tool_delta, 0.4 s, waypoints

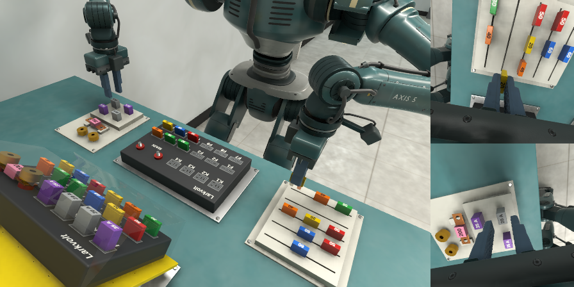R -278 392 732, 0 100 1, 53 0 85, 28. L 193 376 387, 0 100 0, -54 0 -84, 8. Base. Camera 1265, 4 61 79, 100 -7 0

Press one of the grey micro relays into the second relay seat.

R500500500 L342487482500500500492
